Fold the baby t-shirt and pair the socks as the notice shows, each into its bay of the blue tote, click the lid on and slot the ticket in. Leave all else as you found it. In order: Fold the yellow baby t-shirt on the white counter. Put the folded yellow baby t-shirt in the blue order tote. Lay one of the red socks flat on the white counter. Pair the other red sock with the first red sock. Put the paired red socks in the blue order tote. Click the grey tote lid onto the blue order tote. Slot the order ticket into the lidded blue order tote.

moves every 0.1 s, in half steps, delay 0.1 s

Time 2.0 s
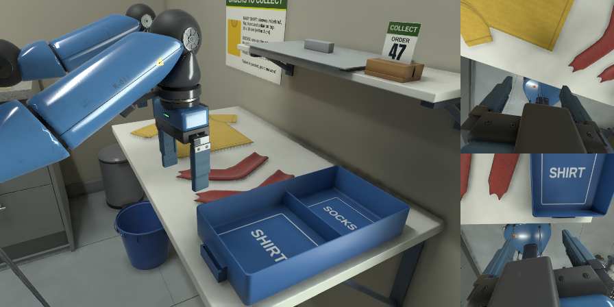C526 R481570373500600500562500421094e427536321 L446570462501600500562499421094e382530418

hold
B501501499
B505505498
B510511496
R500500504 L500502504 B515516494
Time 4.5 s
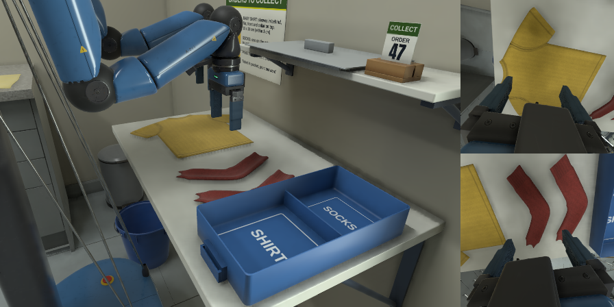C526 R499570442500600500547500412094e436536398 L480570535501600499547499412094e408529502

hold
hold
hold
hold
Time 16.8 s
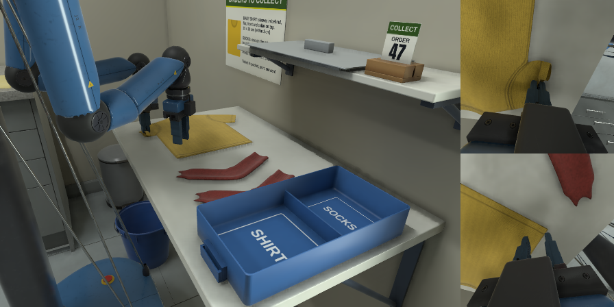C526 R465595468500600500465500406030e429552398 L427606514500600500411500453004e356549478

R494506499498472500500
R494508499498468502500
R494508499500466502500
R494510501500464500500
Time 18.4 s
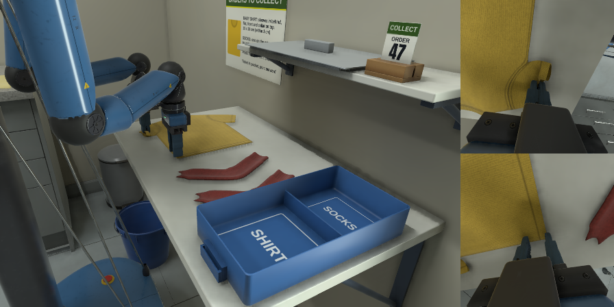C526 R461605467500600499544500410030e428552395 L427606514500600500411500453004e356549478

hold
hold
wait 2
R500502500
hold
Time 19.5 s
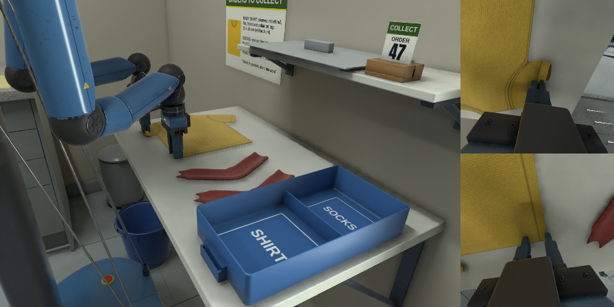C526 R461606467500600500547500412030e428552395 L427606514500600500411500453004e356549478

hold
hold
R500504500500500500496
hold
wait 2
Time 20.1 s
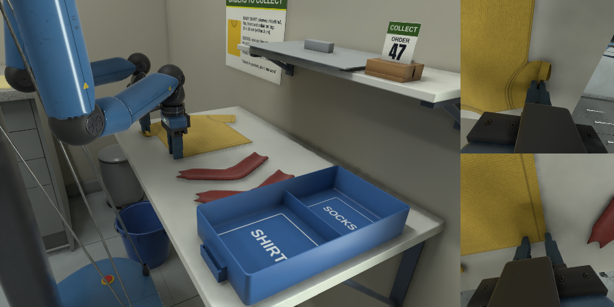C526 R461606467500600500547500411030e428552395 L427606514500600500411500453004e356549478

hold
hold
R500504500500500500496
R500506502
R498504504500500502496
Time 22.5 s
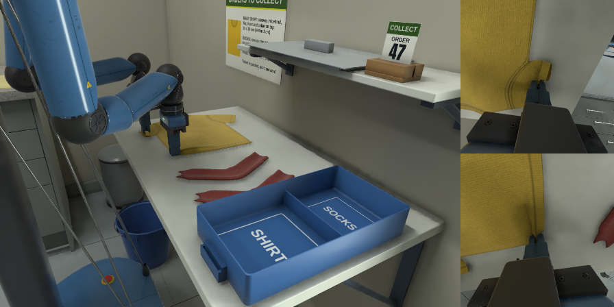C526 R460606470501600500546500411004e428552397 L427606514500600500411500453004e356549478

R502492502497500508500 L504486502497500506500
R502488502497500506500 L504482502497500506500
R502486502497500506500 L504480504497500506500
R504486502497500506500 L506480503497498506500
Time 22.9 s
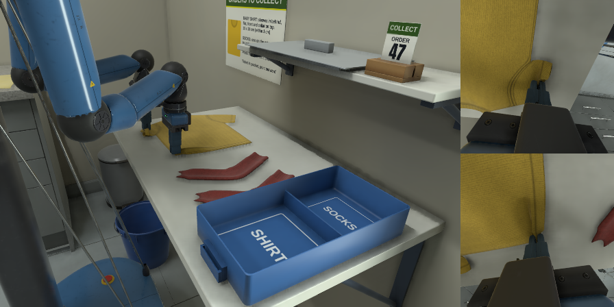C526 R460605470495600498547500412004e429552399 L428603515496600498412495454004e359550480

R506486501495500507500 L511480505497498506500
R506486503495500509500 L513480507495500509500
R509488505495500509500 L517480508495500509500
R511488507497500508500 L517482510495500509500
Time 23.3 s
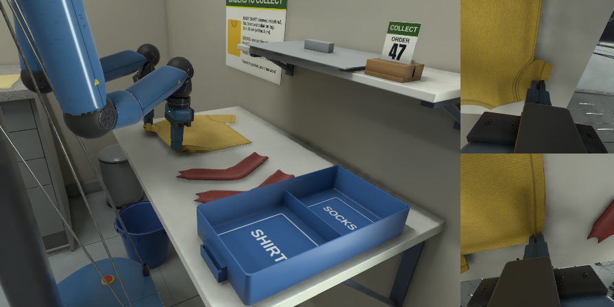C526 R461602471490599495547500412004e432551403 L430599516490599495412489453004e365551483

R511488507497500508500 L513488509
R511488505495500507500 L506496503
R506492503496500504500 L502500500
hold
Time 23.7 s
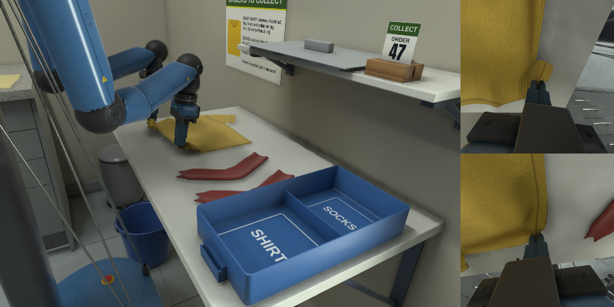C526 R463599472484598491547500412004e435550407 L433596517486599493413485454004e370552485

hold
R502500500 L504498502
R504500502 L509496505502500496500
R506500503 L511494507503500494500
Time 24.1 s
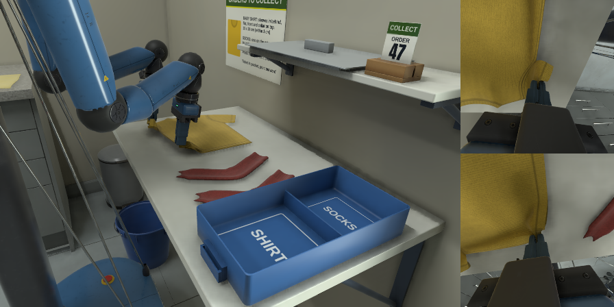C526 R464599472483598491547500412004e435550408 L433596517487599493413485454004e371552486

R508498503 L513494507503500494500
R509498505 L515494508503500494500
R511498505 L519494510505500493500
R513498507 L521494512503500494500
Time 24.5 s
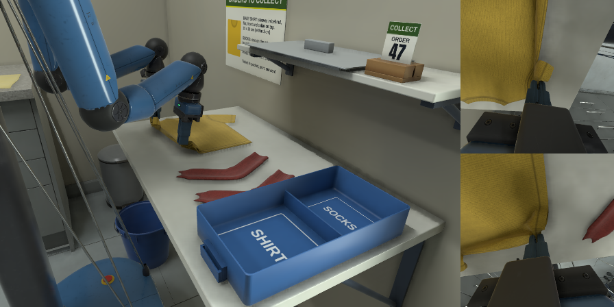C526 R465599473483598491547500412004e436550409 L436595519492600495412490453004e371552486

R513498507 L524494513502500496500
R515500508 L528496515502500498500
R517500508 L532496516
R517500508 L532498516
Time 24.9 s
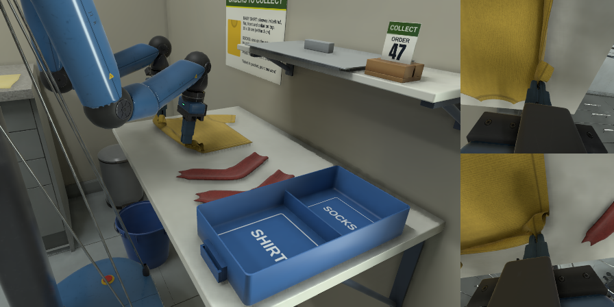C526 R468598475483598491547500412004e438549412 L441594522495600497412494453004e375552488

R517500510 L532502516498500502500
R517504510 L532508516496500504500
R515506508 L530512519496500504500
R515506508498500502500 L528514517498500504500
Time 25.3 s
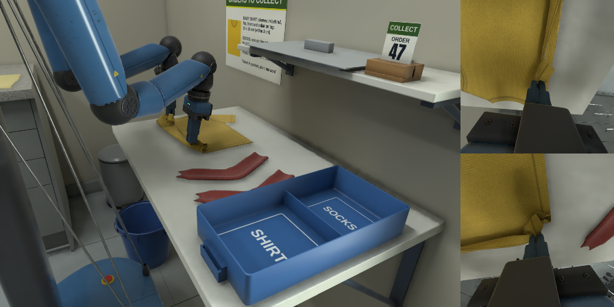C526 R472599477483598491547500412004e440548414 L448595526493600496412492453004e383551492

R515508506 L526514513499500506500
R513506507498500504500 L523512511497500506500
R511504505498500504500 L521512512495500507500
R509506505498500504500 L519512512495500509500
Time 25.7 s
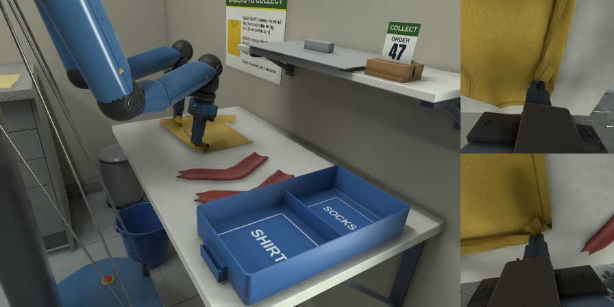C526 R475601478481598490547500412004e443547418 L454598529489599494412487453004e391550496

R509506505498500504500 L519510510497500508500
R509504505498500504500 L517510508497500506500
R509504505498500504500 L513508507497500506500
R506504503498500502500 L511508507497500506500
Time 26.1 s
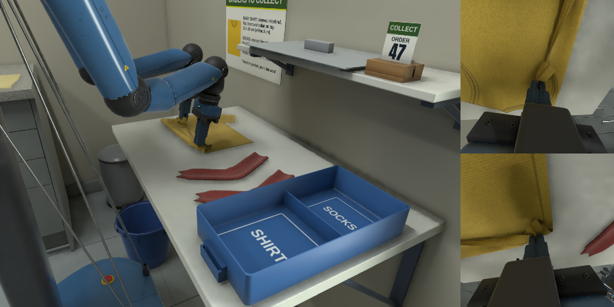C526 R477602479477597488547500412004e445546420 L459600531483598491413480454004e398548500

R504504502498500502500 L511508505497500506500
R504504502498500502500 L509508505496500504500
R504502504498500502500 L506506503498500504500
R502502502
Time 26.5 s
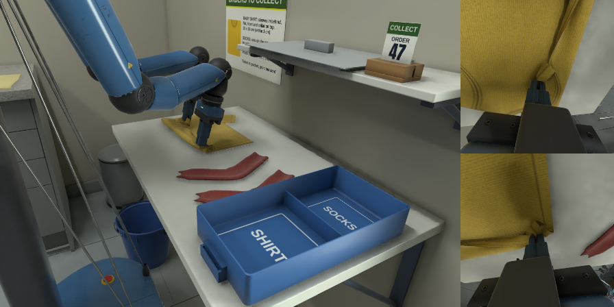C526 R479603480475596487547500412004e447545422 L461602532478597488414475455004e403547502

hold
hold
hold
L500500500
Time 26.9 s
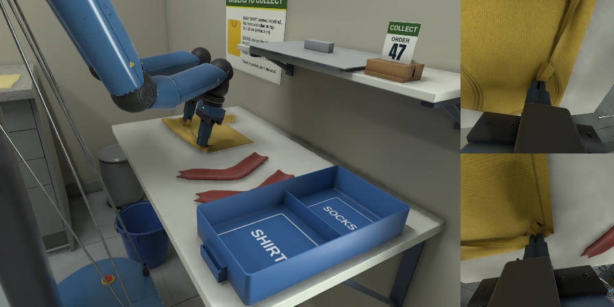C526 R479603480475596487547500412004e448544423 L461603533477597488415474454004e404546503

hold
hold
R496500498
R494498497
R491498495 L498500498
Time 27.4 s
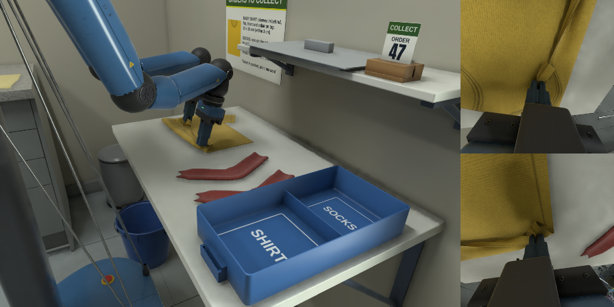C526 R479603480475596487547500412004e448544423 L461603533477597488415474454004e404546503

R491498495500500502500
R491498493 L498500498
R491498493 L498498500500502498500
R489498493 L498498500
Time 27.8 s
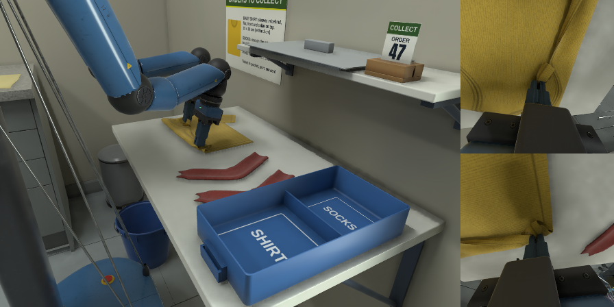C526 R477603479474596487547500412004e446545421 L461603532477597488415474454004e404546502

R489498493 L498500498
R489498493 L498500498
R491496495
R491498495
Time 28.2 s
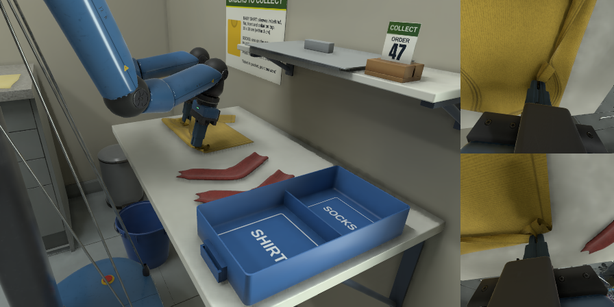C526 R475602478474596487547500412004e445546419 L461603532478597488414475455004e403547502

R493500495 L498500500
hold
hold
R500498500
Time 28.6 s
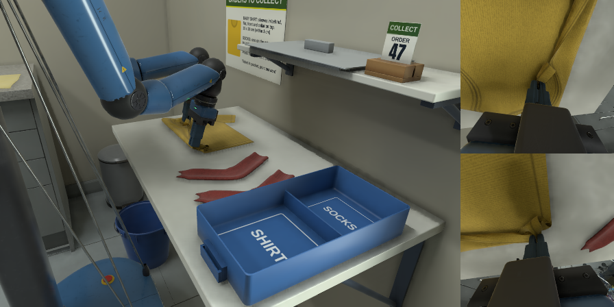C526 R473602477474596487547500412004e444547418 L460603532478597488414475455004e403547502

hold
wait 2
R500500500498500500515 L500498498500500498514
R500500498498500500510 L502496498500498498510
R502500498 L502498500
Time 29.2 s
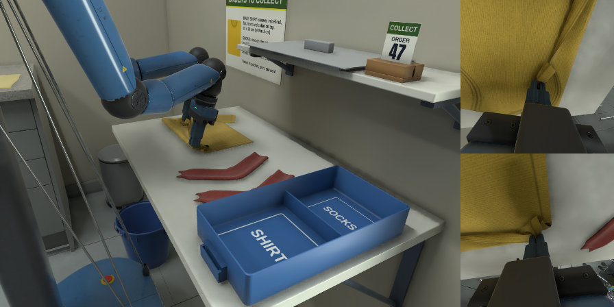C526 R473602477474595486547500412005e444546419 L460603532479597488414476455004e402547502

R502500498500500498506 L502498502502500500513
R502500500 L502498502
R502500500500500500506 L504498502500500500506
R504500500 L506498503
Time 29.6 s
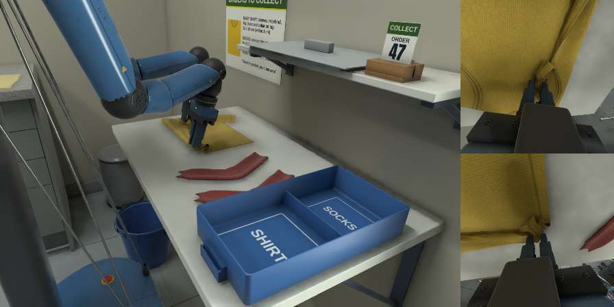C526 R474602476474596486547499412017e444546419 L461602532479597489414476454017e402547502

R506500499 L507498505
R506500501 L507500505
R506500501 L508500503
R506500503 L511498505
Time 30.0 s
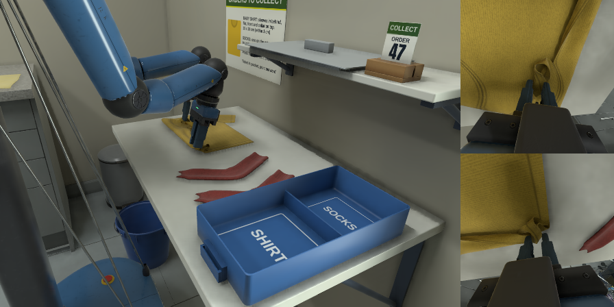C526 R475602477474596486547499412020e445546419 L463602533479597489414476454020e404546503

R509500505502500498503 L511498505500500498503
R513500507 L511498507502500498500
R513500507 L513498507
R515500508502498498500 L515498508
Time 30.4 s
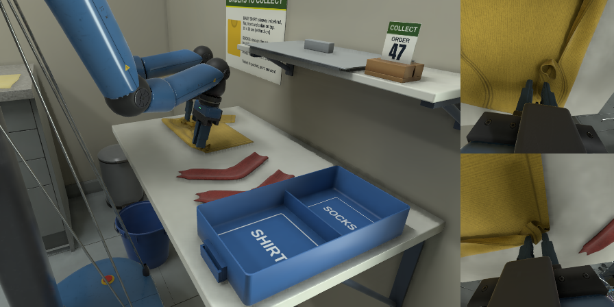C526 R477602478475596486547500412022e446546420 L465602535480597489414477454020e406545504

R517500508502498496497 L515500508
R517500510 L515500508502500498500
R517498510 L517498508
R517498510502500498509 L515498508
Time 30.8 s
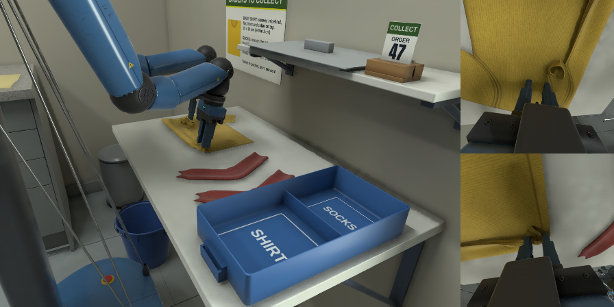C526 R481602480477596487547499412023e448545422 L469602536481598490414478454023e409544505

R517500508502500498490 L515498508500500498500
R517500508 L515498508
R515498508502502496503 L515498508502500498500
R513496509503502494500 L515496508504500496500
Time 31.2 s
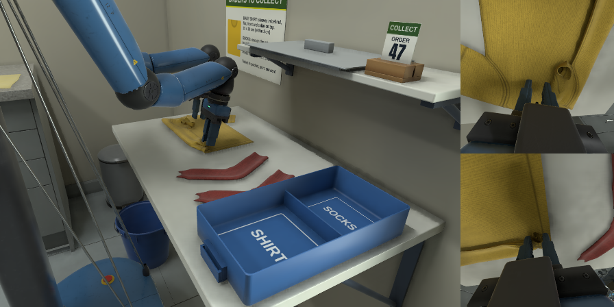C526 R485602482478597488547500412022e450543424 L472602538482598490414479454023e412542507

R511494507505500491506 L513492507503500494503
R511488507505500489500 L513488507505500491500
R509484505505500489500 L511486509505500491505
R509480507507500489500 L511482509505500491500
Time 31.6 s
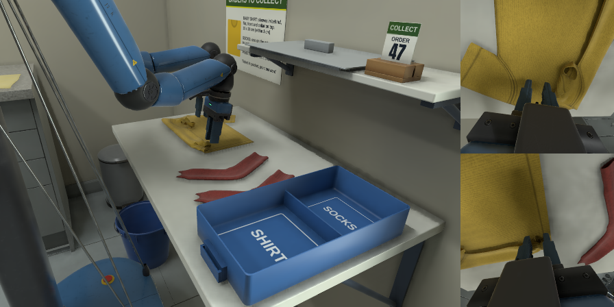C526 R487600483485598491547499412024e449543424 L475600540487599493413485453023e412542507

R509478507507500489500 L511480507503500492507
R509478505505500491500 L511480507503500492500
R506480503505500491503 L511482507505500493500
R504480504503500492500 L509482507503500494500
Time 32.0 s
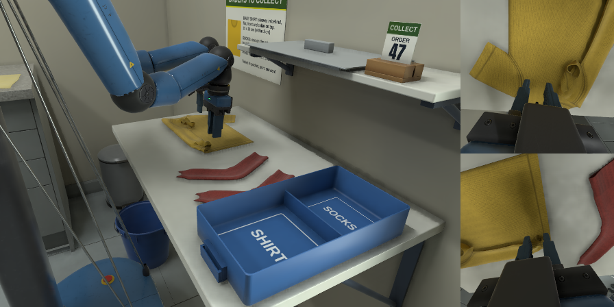C526 R489596485492600495547500412024e448544423 L478596542493600496412492453030e411543507

R504480504501500494500 L507480505502500496503
R504480504502500496500 L507480505502500496500
R504480504504500496500 L509480505504500496500
R504480502 L507480505504500496500
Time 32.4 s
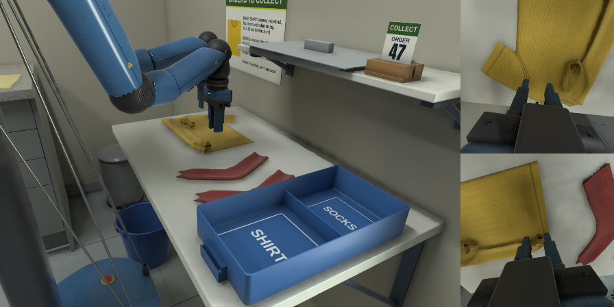C526 R490592485497600497547499412027e447545422 L479592543497600498412496453033e411543507

R504478500502498498500 L507478505502500496500
R502476500502500496500 L505476506502500496500
R500478502502500496500 L504478504502500496503
R500488502 L502488502
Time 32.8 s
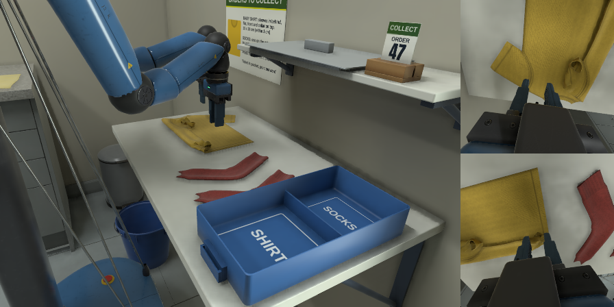C526 R491587486499600499547499412027e447545422 L481587544500600500412500453033e412542507

R500496500
L500498500
hold
hold
hold
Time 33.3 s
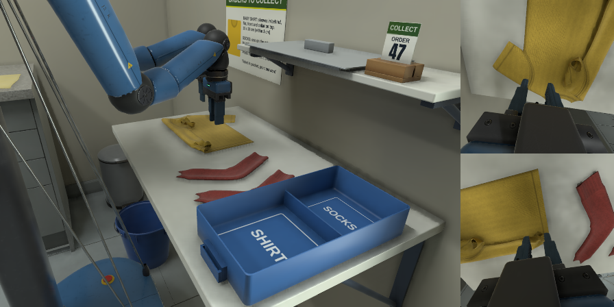C526 R491586486500600499547499412027e447545422 L481586544500600500412500453036e412542507

R496500500 L487502491502500500496
R490502499500500498496 L474504481502500500493
R486504500 L465506476
R486506498498500498492 L461504474500500498500
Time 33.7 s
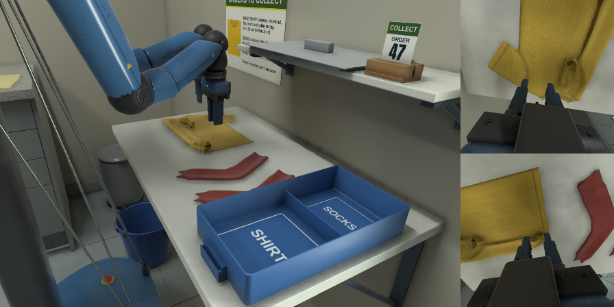C526 R490586486500600499547499412027e446545422 L477586542501600501412501453036e409544506

R486508498 L459506473
R484508498498500498491 L459510473500500498490
R484510500 L459512473
R486510500498500498496 L461512472502500500495
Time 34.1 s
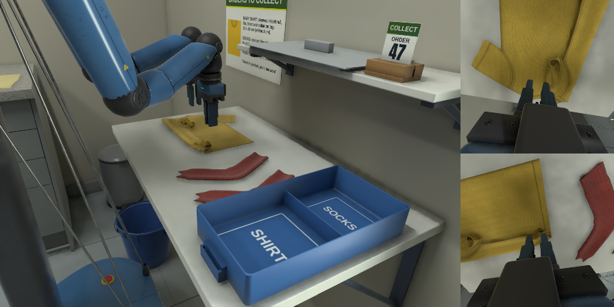C526 R486588485502600497547497412016e444546421 L468588536502600501412502453019e399548500

R486512498 L463512472502500500500
R486514498498500498497 L465512474502500498496
R488514497 L467514478
R490514499498500498500 L472516483
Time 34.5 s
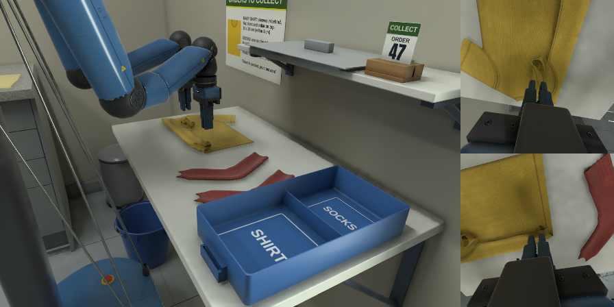C526 R483591485503600496547495412008e442546420 L460591530503600502412504453009e390551495

R490516499 L480516486500500498500
R492516499498500500500 L485516490502500498500
R494516497 L487518493
R494516499500500500503 L491518495500500500503
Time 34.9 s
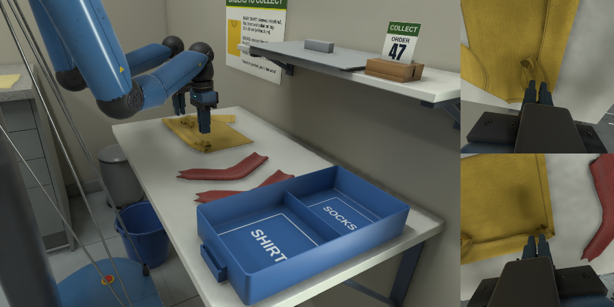C526 R482594485503600494547493412008e441547419 L456594527505600503412505453009e383551492

R494520499500500500503 L493520495500500500503
R496520496500500500503 L493520495500500500503
R496520496500500500503 L494520497500500500495
R496520498500500500497 L496518496
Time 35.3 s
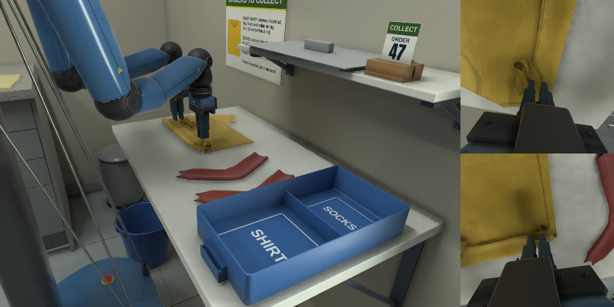C526 R480599484503600494547493412011e440547418 L454599526505600503412505453012e381552490

R498518500 L496518498
R498516500500500500496 L498518498
R498516500 L498516498
R498514498 L498514498
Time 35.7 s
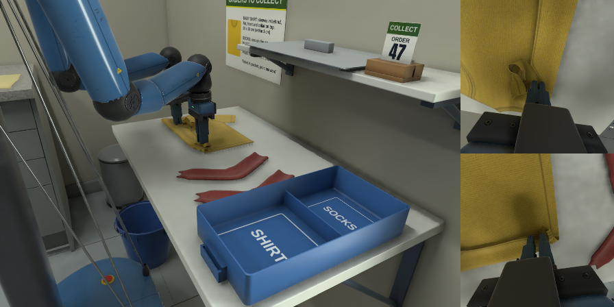C526 R480603484503600494547493412006e440547418 L454603526505600503412505453003e379552490

R500508500 L500508500
R500502500
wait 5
L500502500
R500502500 L500502500498500500500
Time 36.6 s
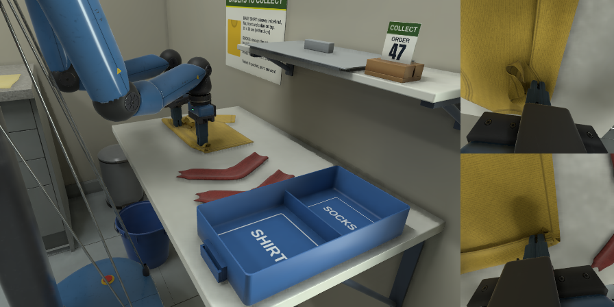C526 R480604484503600494547493412004e440548417 L454605526505600503412505453003e379552490

hold
hold
L500502500
hold
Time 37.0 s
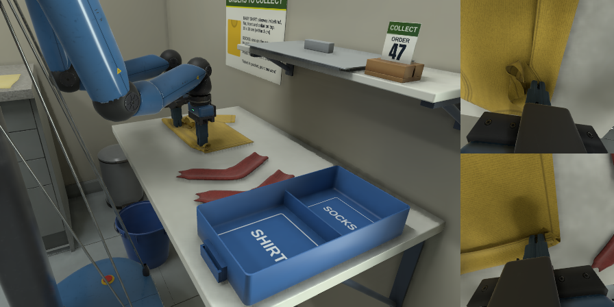C526 R480605484503600494547493412004e440548417 L454605526505600502412505453003e379552490

R500502500
hold
L500502500
hold
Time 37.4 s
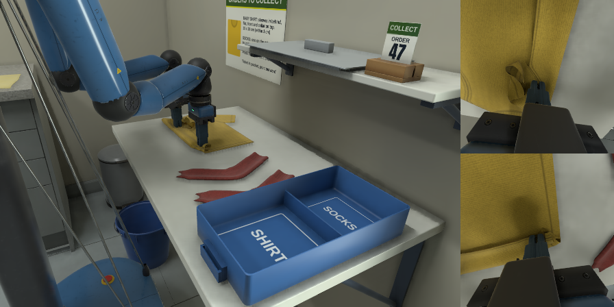C526 R480605484503600494547493412004e440548417 L454605526504600502412505453003e379552490

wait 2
R500500498500500500505 L500500500500500500507
hold
R500500500
L500502500
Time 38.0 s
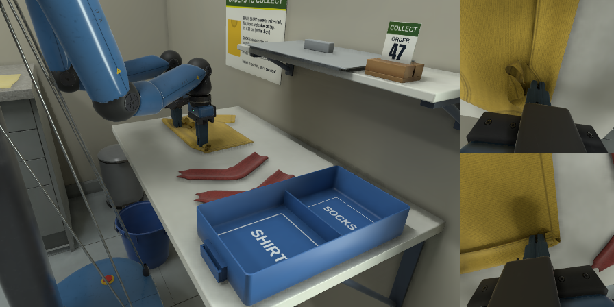C526 R480605484503600494547493412008e440548417 L454605526504600502412505453003e379552490

hold
R500502500 L498500500500500500497
hold
R500500500 L500502498
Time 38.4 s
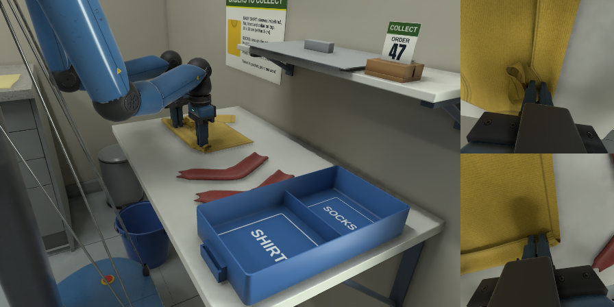C526 R480605484503600494547493412008e440548417 L454605526505600502412505453009e379552490

L500502498500500500509
L500500500
hold
hold
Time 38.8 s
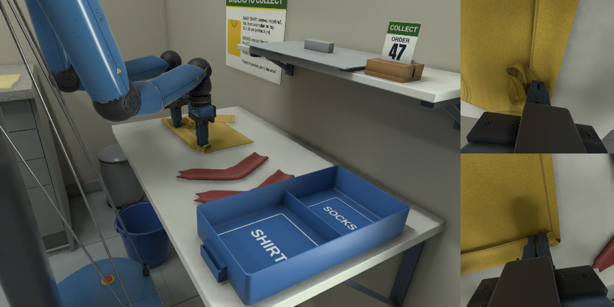C526 R480605484503600494547493412008e440548417 L454606526504600502412505453002e379552490

R500502500 L500502500
hold
R500500498500500500504 L500502500500500500506
R502500498 L504500502
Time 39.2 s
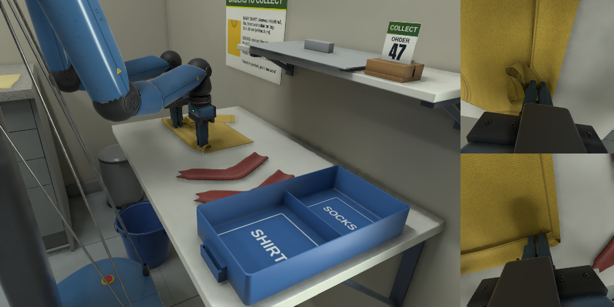C526 R480605484503600494547493412008e440548417 L454606526505600502412505453008e379552490

R502500496500502500508 L506500503500500500507
R502500496 L506502503
R504502496500500500509 L506502503500500500506
L507500505
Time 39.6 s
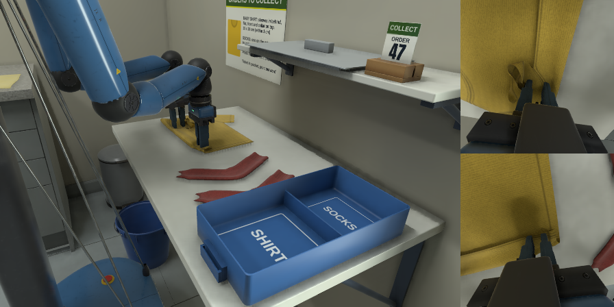C526 R480605483503600494546493412015e440548417 L455606526504600502412505453021e380552490

R502500496500500500504 L507500505500500500506
R504500496 L506502503
R504502496500500500504 L506502503502500500506
R502502496 L506500503
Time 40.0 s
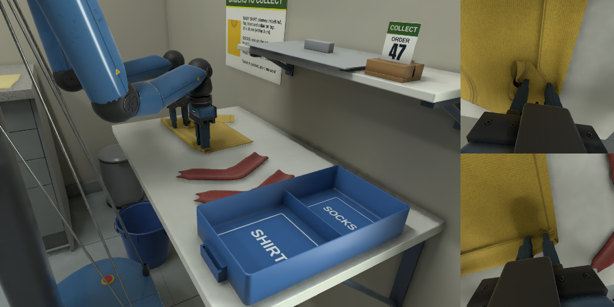C526 R481605483503600494546493412022e440548416 L456606527504600502412505453032e382552491

R502500496500500500504 L506502503500500500506
R502502496 L506502503
R502502496498500500504 L506500503500500500506
R504502496 L507500505
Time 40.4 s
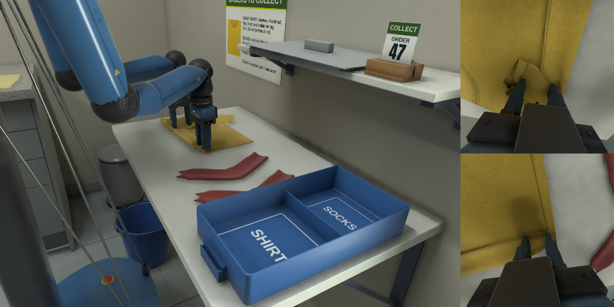C526 R481605482503600494546494412030e440548416 L457606528504600502412505453044e383551492

R504502496500500500504 L507502505500500500506
L506500503
R502502496500500500504 L506500503500500498506
R502502496 L506502503
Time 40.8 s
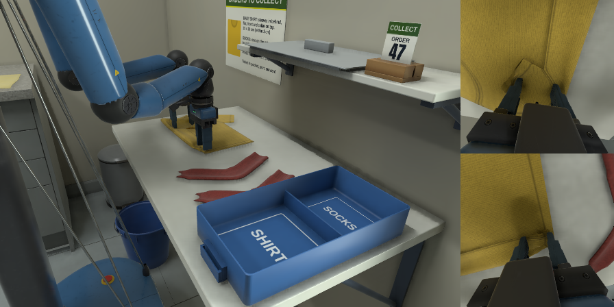C526 R481605481503600494547493412038e440548415 L459605529504600502412504453056e385551492

R502502496500500500504 L506502503502500500506
R504502496 L506500503
R504502496 L506502503500500500506
R504502496 L506502503
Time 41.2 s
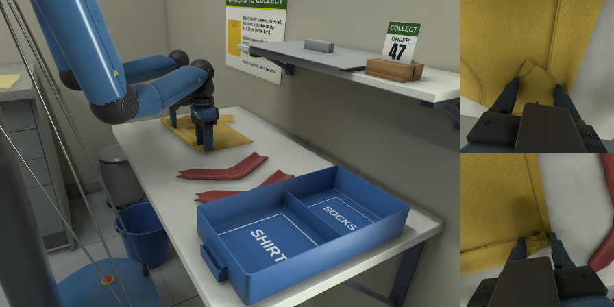C526 R482605480503600494547494412046e440548415 L460605529504600502412505453068e386551493

L506500503500500500506
R502502498 L507500505
R502502498498500498500 L506502503500500500506
L506502503
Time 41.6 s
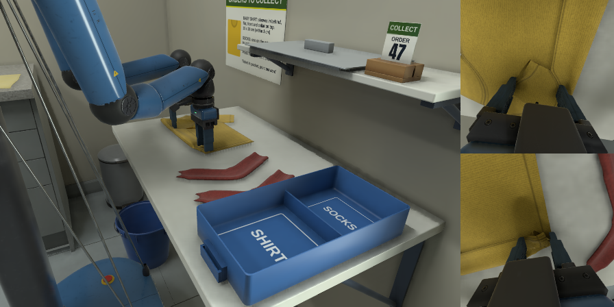C526 R482605480503600495547494412046e439548414 L461605530504600502412504453080e387551494

L506500503
L507500505
L506502503
hold
